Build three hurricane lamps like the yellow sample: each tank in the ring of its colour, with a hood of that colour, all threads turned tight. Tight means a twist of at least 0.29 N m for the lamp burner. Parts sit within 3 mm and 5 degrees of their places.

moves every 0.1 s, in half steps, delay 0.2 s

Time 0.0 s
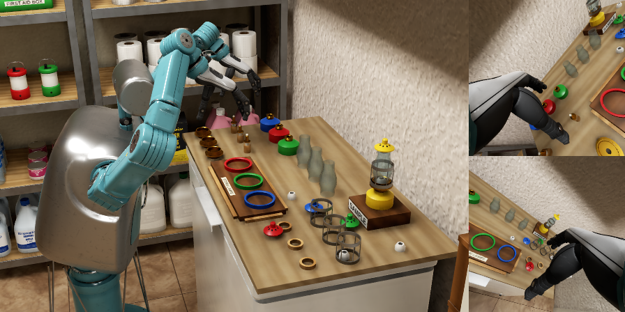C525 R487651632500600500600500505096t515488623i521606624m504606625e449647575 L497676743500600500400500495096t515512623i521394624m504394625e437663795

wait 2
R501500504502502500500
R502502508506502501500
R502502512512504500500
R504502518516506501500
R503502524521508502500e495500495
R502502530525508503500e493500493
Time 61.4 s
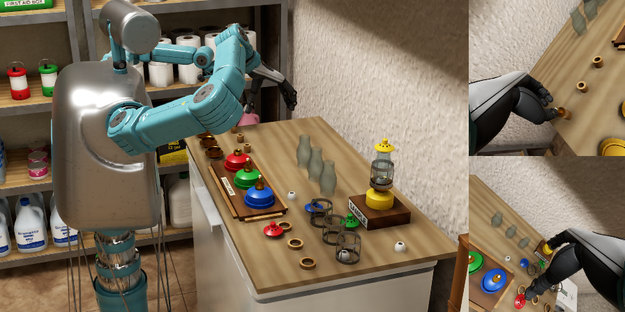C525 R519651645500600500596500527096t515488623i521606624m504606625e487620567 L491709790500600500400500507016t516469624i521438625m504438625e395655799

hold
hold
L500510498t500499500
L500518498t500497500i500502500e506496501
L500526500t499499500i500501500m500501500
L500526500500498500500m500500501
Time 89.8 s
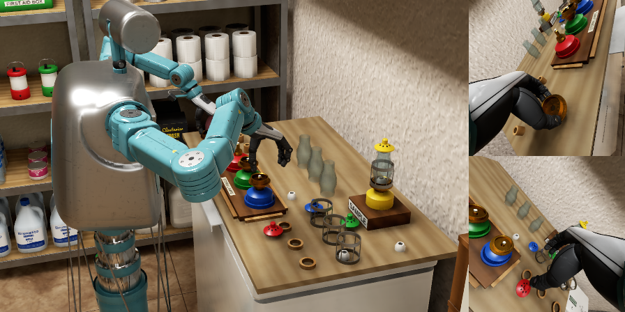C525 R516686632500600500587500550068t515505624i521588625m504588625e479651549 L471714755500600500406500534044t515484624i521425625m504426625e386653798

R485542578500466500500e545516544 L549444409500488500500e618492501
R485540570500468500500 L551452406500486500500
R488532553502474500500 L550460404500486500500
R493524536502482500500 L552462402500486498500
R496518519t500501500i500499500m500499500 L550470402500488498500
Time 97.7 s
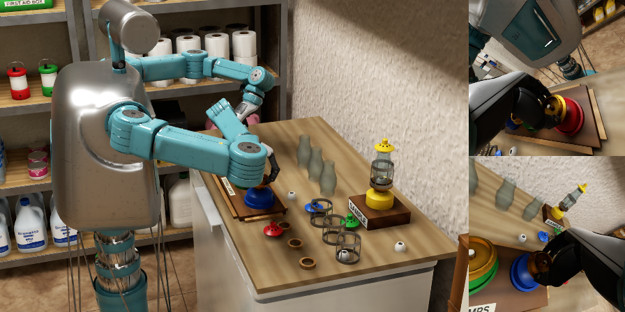C525 R512708653501600501592500460044t511516624i521575625m503573624e505659592 L495707710500600499577500564043t514484624i521427625m503427625e461658766

R502512500e502498508 L502514502502506500500
L500514502
hold
hold
R502504502t504521496i500487497m501494499 L500504502t502479496i499513498m501507499
R502496502t501504500i500498500m500499500e500482502 L500496502t500496500i500502500m500501500
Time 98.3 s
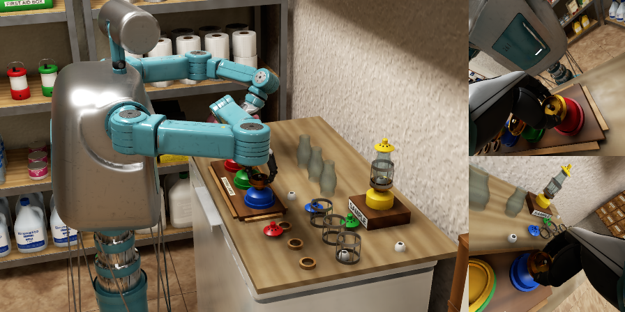C525 R512708652501600500585499448044t512515624i521575625m503573624e506655596 L495707710500600499583501556043t515484624i521427625m503427625e462658763

R502492502500500502500t500499500i500501500m500501500e500474500 L500494502t500501500i500499500m500499500
R502492502500494502500t500499500i500502500m500501500e499470496 L500494502500492500500t500502500i500499500
R500496500500460500500t500498500i500503500m500502500e494468469 L500496498500456500500t500501500i500498500m500498500
R498498500502420500500t500498500i500503500m500502500 L500500498502416500500t500502500i500498500m500498500
R498500500500400500500t501494500i500507500m500508500e473480407 L500502498502394500500t500506500i500493500m500493500e440498575
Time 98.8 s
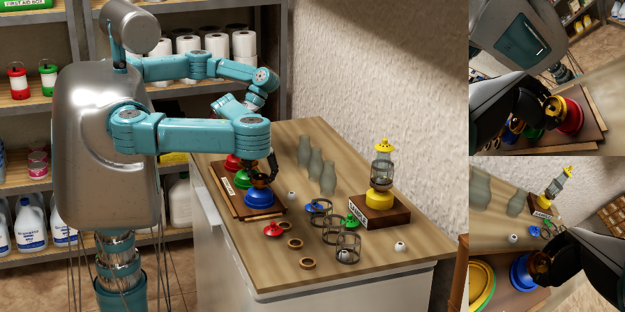C525 R513707653500600500591500458049t513513624i521577625m503575624e506649594 L495706710500600500575500566048t515487625i521424626m503424626e461657766

R498500500500396500500 L500502498500390498500i500492500m501492500
R498500500500396502500t502497500m501506501 L502500498498390498500t500503500i500494500
R498500500500398502500t502500500e450498404 L502500500498392500500e436480558
R498502500502404500500i500501500 L500500498498398500500
R498502500502412500500t501501500 L500500498498406498500
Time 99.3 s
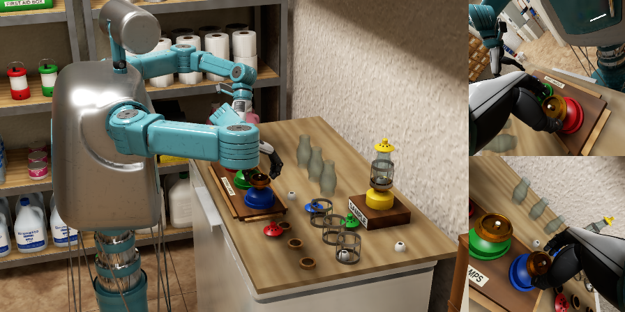C525 R512707653500600499589501546061t514508624i521584625m504584625e496646569 L495706710500600501489499599061t515492625i521416626m504416626e445655783

R500502498502416502500 L500500498498412498500t500499500
R500500498500418502500t500501500e481488475 L502500500498416500500
R502500498502420500500 L502502500500416500500e504506497
R502498500502422500500 L502502500500414500500
R502502500500422500500e513520514 L504502499500414498500
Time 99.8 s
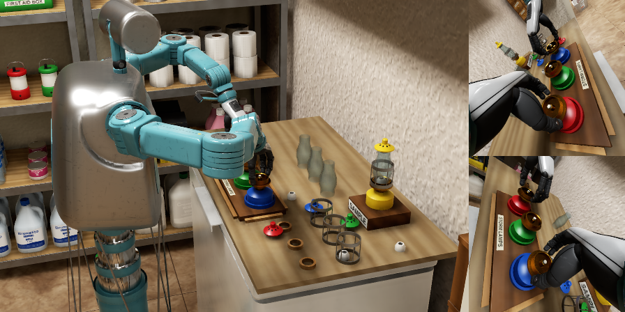C525 R512707653500600499539501592060t515509624i521584625m504584625e490645561 L495706710499600501426499567060t515491625i521416626m504416626e439650787

R500500500500416500500 L506498499500410498500
R498502498500406500500 L504500499500402500500
R498500498500398500500 L502500502500394500500e573508428
R500502498500396502500 L502502502500390500500e575502418
R500500500500396502500t500505500i500495500m500495500 L500502502502390500500t501496500i500504500m500505500e572474412
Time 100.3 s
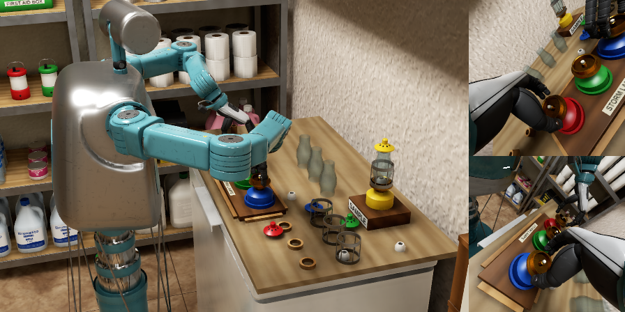C525 R512707652501600500455501589060t515509624i521584625m504584625e496650568 L496706710500600499402499481060t515491625i521416626m504416626e452655777

R500502500500396500500 L500502502502390502500e565444406
R500502498500410498500t500505500i500495500m500495500 L500500502502406502500t500496500i500505500m500505500e546448424
R500504498498450498500t500504500i500495500m500495500 L500500502502446502500t500496500i500505500m500506500
R500506500498484498500t500504500i500495500m500495500 L498506500t500496500i500505500m500506500
R500514500t500504500i500495500m500495500 L498514500t500496500i500505500m500506500
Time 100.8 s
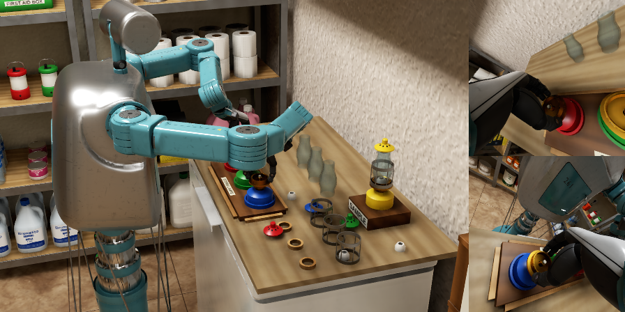C525 R512707652500600501406499534050t515514624i521579625m504579625e503652584 L496707710500600499445500416052t515487625i521420626m504421626e465647760

R500518500498516500500t500499500i500498500m499500500 L500518500500516500500t500501500i500506500m500501500
R502518500498554500500t500510499i500495499m500497500 L500518498500558502500t500497499i500502499m500502499
R502518500498588498500t501524495i499488497m500494499 L499516496498594502500t500483497i499509498m500505499e462482563
R504518499498604498500t503536491i499481496m500491499 L497516496498610502500t502470494i499516496m500508499e445482580
R504516499498606500500i499482496m500490499 L497514496499612504500t503465491i499520495m501511498e434490587
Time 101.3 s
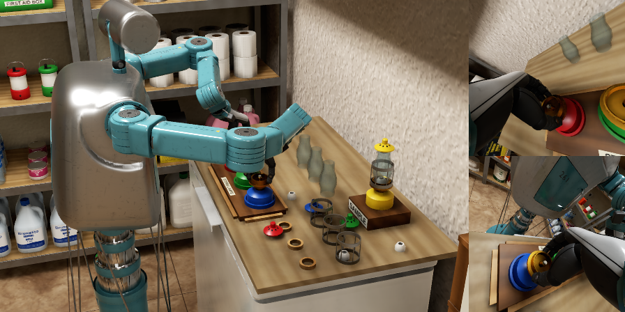C525 R511708652500600501415499553046t515514624i521574625m504575624e503653583 L496708710501600501428501431047t515487624i521426625m504425624e464646761

R504516499498606500500i499479495m500490499 L496514499499612504500e425496584
R502518500498602500500 L496516499499608504500i499522494m501511498e427498574
R502518500498590500500t502533491 L496516501499598504500e439498553
R502518500498582500500 L496516501499588504500e456490533
R502518500498576500500e489498486 L496516501499580504500e471488520
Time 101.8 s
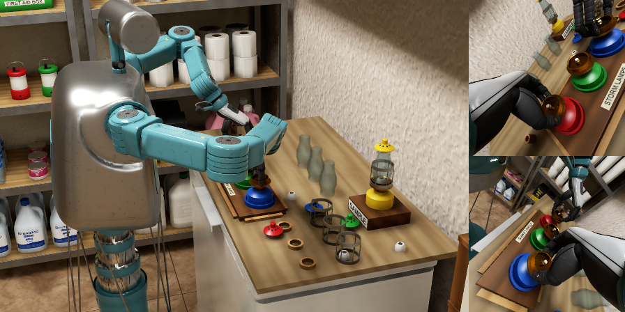C525 R512708653501600501498499600044t516516624i521575625m504574624e492648562 L496708710501600501404501528044t515484624i521425625m504426624e445642782

R502518500498570502500e497510495 L496516501499574504500
R502518498498566502500 L496516503501570504500
R502518500498566502500 L498516502501570504500
R502516500498568502500 L500516502503570504500e514540497
R502516500498568502500 L500516502501570504500e513570502
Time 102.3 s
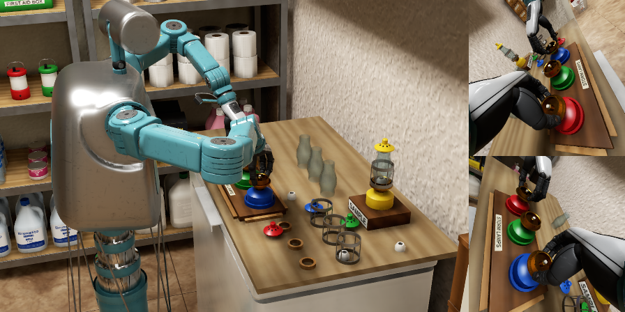C525 R512708653501600501557499582044t516516624i521575625m504574624e491649561 L495708710501600500441501581044t515484624i520425625m504426624e441638785

R502516500498570502500 L498516502501576504500e524578489
R502518500499584504500 L498516502503590504500
R502518500501598504500 L498516502502604502500t501467491
R502518500500604502500e549516600 L499516504502610502500
R502518500498606502500e543506606 L499516504502612502500
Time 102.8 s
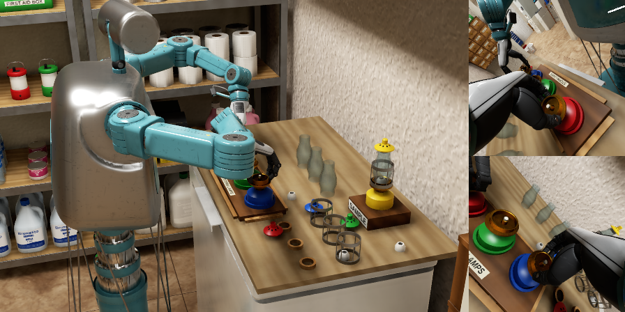C525 R512708653501600500594499534044t515516624i521575625m504574624e497650569 L495708710501600500502500600044t516484624i520425625m504426624e445651783

R502518500499606504500e534478607 L501516504502612502500
R502516498500594502500e521460594 L502514502502600502500
R500516498500556502500e509472555 L502514502502560502500
hold
L500514500
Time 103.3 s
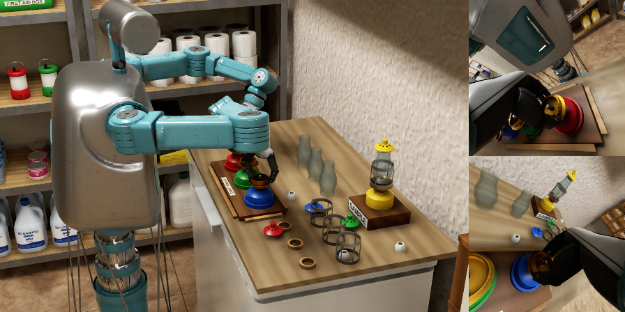C525 R513708653502600500587499451044t514516624i521575625m504574624e506647595 L495708710499600499581501559044t515484624i521425625m504426624e461655766

R500516500
Rt503530492i499481495 Lt501470492i500520495m501509499
R500508500t501514498i500491498m500496499 L500506500t500486498i500509499m500504500
R500498500t500499500i500501500m500500501e498486500 L500496500t500501500i500499500m500500501
R500494500t500499500m500501500e498480498 L500492500m500499500
R500492500t500499500i500502500m500502500 L500490500502500498500t500501500i500498500m500498500
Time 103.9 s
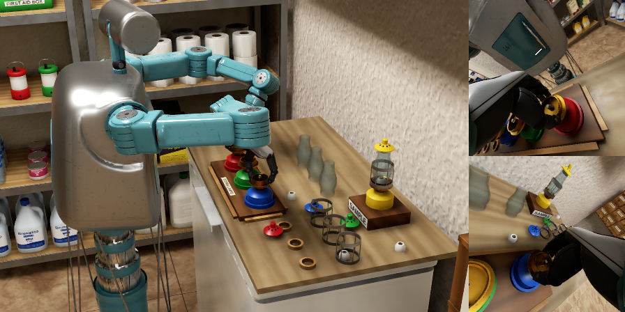C525 R513708653501600499585499448044t514516624i521575625m504575624e506645597 L495708710499600499583501556044t515485624i521426625m504426624e463655763

R500494500500472500500t500499500i500503500m500502500 L500494500502470498500t500501500i500497500m500498499
R500498502500430500500t500497500i500504500m500504500 L502500498500426498500t500503500i500496500m500496500e462496555
R498500500500404500500t500493500i500507500m500508500 L500502498500398500500t500507500i500492500m500492500
R498500500500396500500m500506500e467492398 L500500498500390500500t500505500i500494500
R498502500502396500500t501497500 L502500498498390500500t500502500
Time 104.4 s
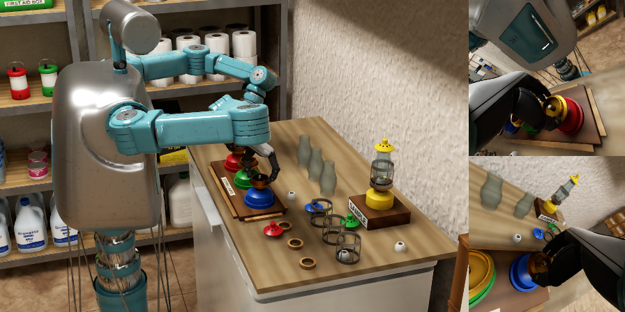C525 R513707653500600500597500477052t514512624i521579625m504579625e504641587 L495707710500600501559499581052t515488624i521421625m504422625e456653773

R498502500502396502500t501501500 L502500500498390498500m500498501e433474560
R498500498500404500500m500501501 L500500498498400498500e445460544
R498498500502418500500 L500500498498414498500e464452524
R500500500502426502500 L502502500500422500500
R500502500500430502500 L502502500500426500500e488458502
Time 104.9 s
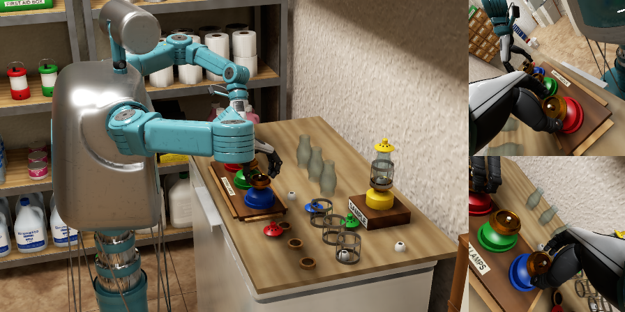C525 R512707653500600499579500562060t515509624i521584625m504584625e493641565 L495706710500600501470499595061t515491624i521416625m504415625e442645785

R500502498500432500500 L500500500498428500500t500499500
R500502498500432500500 L500500498498428500500
R500500500500432500500 L502500500500426500500e515502491
R502500500502430500500e507526505 L504500499500426498500
R500500500502428500500e515550511 L506498499500424498500
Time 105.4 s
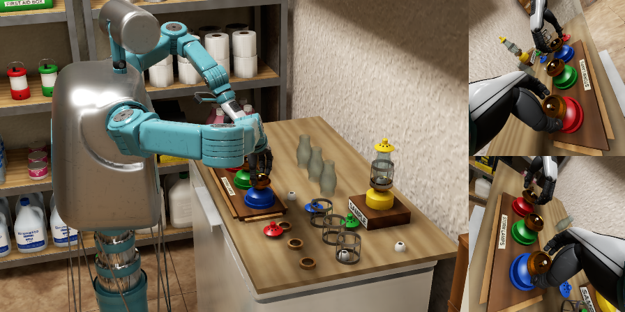C525 R512707653500600499528501596060t515509624i521584625m504584626e491640562 L495707710499600501417499556060t515491624i521416625m504415626e441640785

R498502498500418500500 L504500499500412498500
R498504498498404500500 L502504502500400500500e567504438
R502500500500398502500 L502500502500392500500
R500500498500396502500t500502500i500498500m500498500 L502500502500390500500t500498500i500502500m501502500
R500500498500396500500t500505500i500495500m500495500 L500502502502390502500t500495500i500505500m501505500e564504412
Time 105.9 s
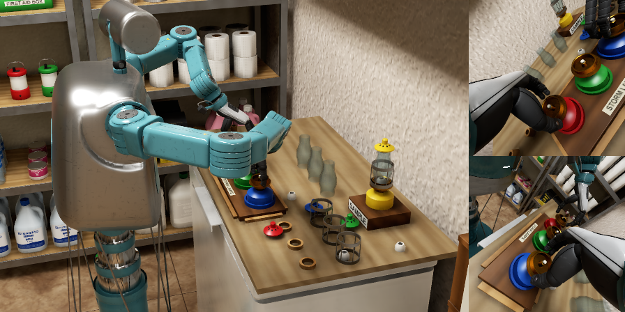C525 R512707652501600499464501593060t515509624i521584625m504584626e495648567 L496707710500600500400500491060t515491624i521416625m504415626e451641777

R500502500500398498500m500495500 L500504502502392502500m500505500
R500502500500428498500t500505500i500495500m500494500 L498502500502424502500t500495500i500505500m500505500e533506442
R500504498t500504500i500495500m500494500 L498506498t500501500i500505500m500505500
R500512498498494498500t500499500i500495500m500494500 L498512500500494500500i500505500m500506500
R500520500498502500500i500495500m500494500 L498520500500502500500i500505500m500506500
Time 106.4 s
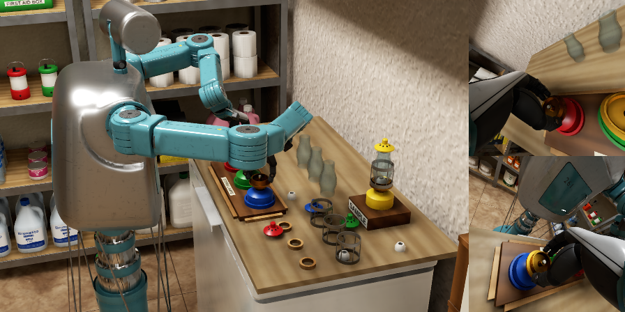C525 R512707652500600501405500532050t515514624i521578625m504578626e504652586 L496707710500600500447500415050t515486624i521422625m504421626e466643757

R502520500498534500500i500501500m500495500e491502473 L500520500500536502500i501500500m500505500
R504520499498574498500i500502500e477498437 L499520496499578504500i500499500
R504518497498598498500m500496501e467496419 L497518495499604504500i500498500m500504501
R504518497496606499500e461494418 L495518495499612504500e441490583
R505518497496606501500e458488425 L493518495497612505500e431494585
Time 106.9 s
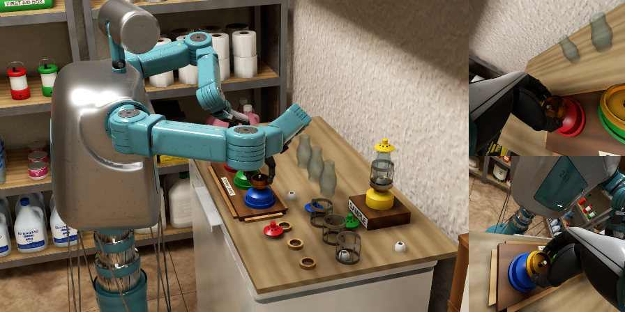C525 R511708653500600501415499553049t515511624i521576625m504573624e502652581 L496708711501600501428502430049t515489624i521425625m504426624e463642761

R503518495498604500500e461484436 L493518497497612505500e424500580
R503518495498596500500e466482452 L491518498499604504500e435500564
R501518496498586500500e475482466 L492518500499592506500
R499518494496578503500t501512499i500494499m500499500e484490479 L492518502499584506500
R499518494497570505500t502524496i499486497m500495499e491510487 L492518502499574506500
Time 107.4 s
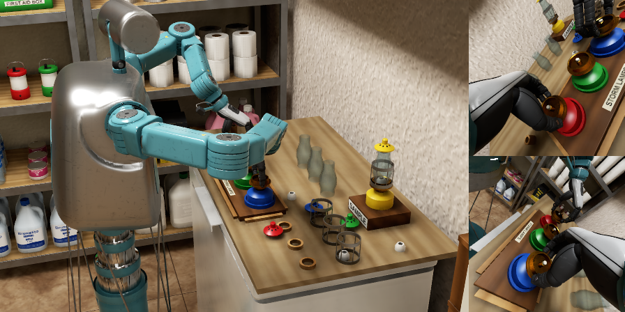C525 R512708653501600501490499600050t515510624i521577625m504573624e493647563 L496708710502600501402502520050t516490624i521424625m504426624e447638780

R497518496498564502500t503535492i499479495m501490498e496526493 L493520504499566506500
R498518498498560502500 L495520503501562506500t500492500i500504500m501501501e502496500
R500518498498560502500t504534492i500480495m501489498 L495518505501562504500t501479498i500512498m501505500e503532505
R500518500498562502500 L495518505501564504500t502468493i499519495m501509498e508568509
R500518500499564504500i499479495 L497518505501568506500t502466492i499520495m501510498e510584508
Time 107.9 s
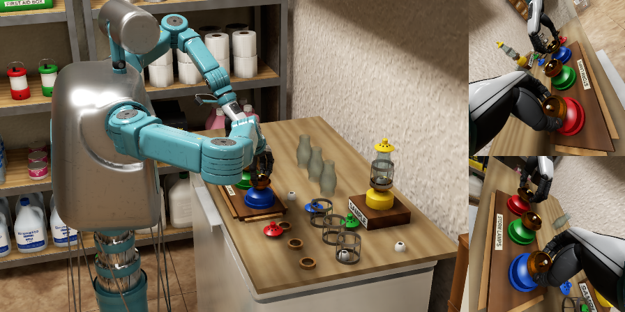C525 R512708653501600501554498584044t514514624i521574625m504573624e491649561 L496708709502600500438501579048t515488625i521426625m504426624e441635784

R500518500499570504500 L497518505501574504500t502466491i499522494m500511498e521584494
R500518500499584504500 L497518505501588504500
R498518500499598504500 L499518504503604504500
R500518500499604504500e549518602 L499518504502612502500t502467491m501511498
R498518500499604504500e542508608 L499518504502612502500
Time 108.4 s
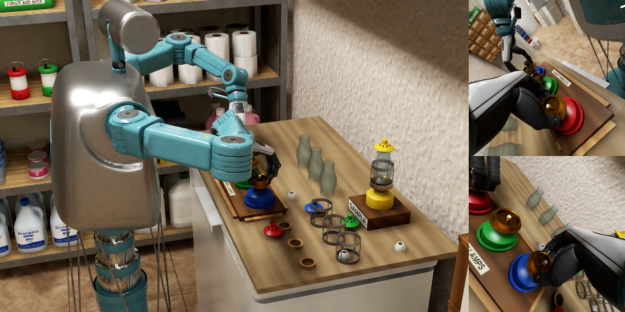C525 R513708653501600501594499534044t513514624i521573625m504572624e499652574 L495708710501600499502501600044t516485624i520425625m503427624e448652780

R498518502498604502500e534480611 L501518504502612502500
R498518502498592502500e523460595 L501518504502598502500
R498518502500556502500e510472559 L501518504502558500500
L500518502504522499500
hold
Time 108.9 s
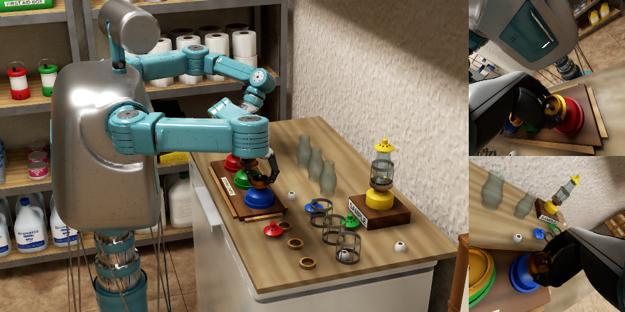C525 R513708652502600499587498451044t512514624i521573625m504573624e506646597 L495708710500600499580501559044t516485624i520425625m504427624e462654764

R498516502501500504500
hold
Rt504530493i499481495m500490498 Lt501470493i500520495m501510498
R501508504t502514498i500491498m500495499 L503508504t500486498i500509498m500504499
R501498504t500499500i500501500m500500501e500486498 L503496504t500501500i500499500m500500501
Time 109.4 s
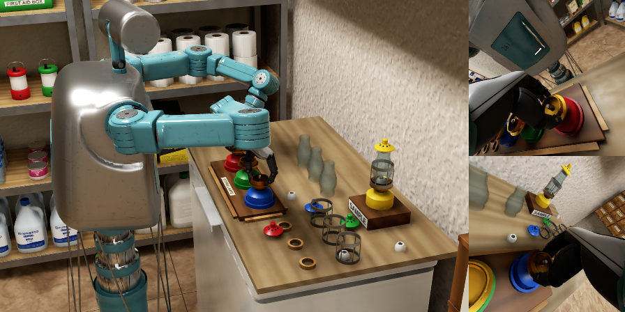C525 R513708652502600499585498447044t513515624i521574625m504573624e506646597 L495708710500600499583501556044t516485624i520425625m504427624e463654763

R498492502t500499500m500501500e498480500 L500492502m500499500
R498492502t500499500i500502500m500502500 L500490502500498498500t500502500i500498500m500499500
R500494502502470500500t500499500i500502500m500502499 L500494500500468498500t500502500i500497500m500498499
R500498502500430502500t500497500i500504500m500504500 L500498498500426500500t500504500i500496500m500497500e462494555
R498500500500404500500t501493500i500509500m500509500 L500502498500400500500t500506500i500493500m500491500
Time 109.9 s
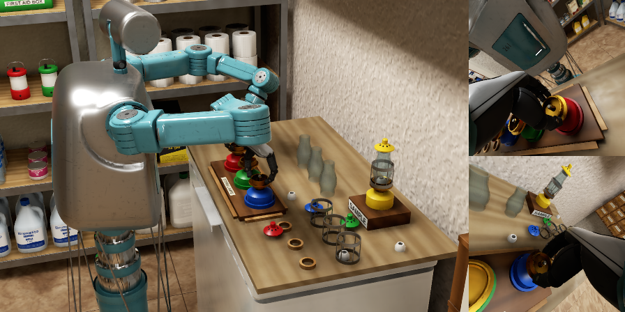C525 R513707653500600500586500449048t513512624i521576625m504575624e506643597 L495707711500600500581500558048t516487624i521423625m504425625e462653764

R498500500500398500500t502496500m500508501e468494402 L500500498500390500500t499504500m500492501
R498502500500396500500t502499500i500505500 L502500498498388500500t499501500
R498502500502396502500e451500400 L502500498498390498500e434472558
R498502498502406502500t501502500 L502502498498400498500e449454539
R500500498502420500500 L502500498498414498500
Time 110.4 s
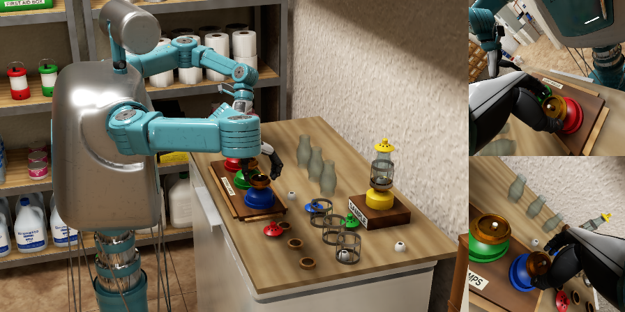C525 R512707653500600499595500533061t514508624i521584625m504584625e500641577 L495707710500600501504499600061t516492625i521416625m504416625e449651780

R500500500502428500500 L502500500498424500500
R500502500500432502500 L500500500498428500500e488454500
R500502498500434502500 L500500500500430500500
R500500498500436500500 L500500498500432500500
R500500500500434500500 L502502498500430500500
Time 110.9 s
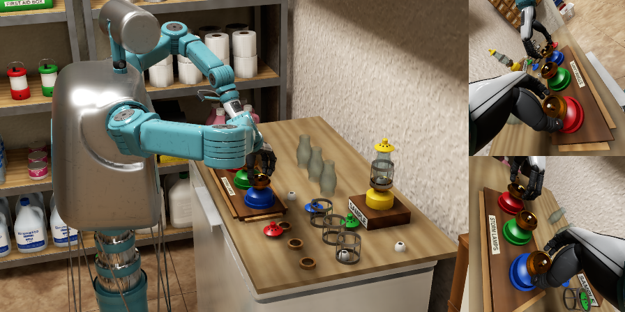C525 R512707653500600499551501586060t515509624i521584625m504584625e491641562 L495707710500600501436499576061t515491625i521416625m504416625e440639785

R500502500500430500500 L504502499498426498500e522508485
R500502500502428500500e512538508 L504500499500424498500t500499500
R500500498500420500500e520558516 L504498499500416498500
R499502496500408500500 L502500500500402500500
R500502498500398500500 L502502502500392500500e573506426
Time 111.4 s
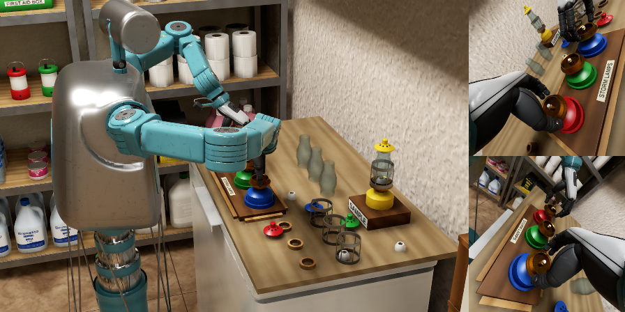C525 R512707652500600499484501599060t515509624i521584625m504584625e493647564 L495707710500600500401500513060t515491625i521416625m504416625e447639780

R500500500500396500500t500501500i500499500 L502502502500390500500m500501500
R500500500500396500500t500506500i500495500m500495500e541508584 L500502502502390500500t500495500i500505500m500505500e564508414
R500502500500396500500 L500502502502390502500e554502414
R500502500498422500500t500505500i500495500m500495500 L500502500502418502500m500505500
R500504500498462498500t500504500i500495500m500495500 L498504500500460502500t500496500i500505500m500505500
